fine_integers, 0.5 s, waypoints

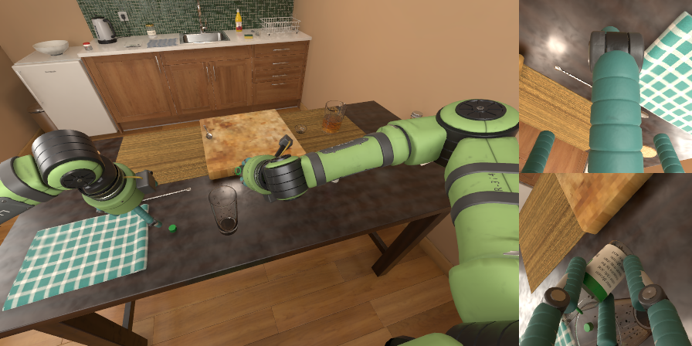R 543 -110 204, 78 12 -62, -9 -95 -30, 36. L 495 150 203, 36 -6 -93, -81 48 -34, 102. Camera 129 -22 606, 69 -20 -69, -27 -96 0
54324,-10988,20354,-26165,3098,-12298,3589,49477,15023,20265,-14380,24449,-3357,10200

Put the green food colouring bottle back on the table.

54912,-20097,18770,-23733,7264,-10233,3145,49445,14986,20282,-14378,24443,-3346,10200
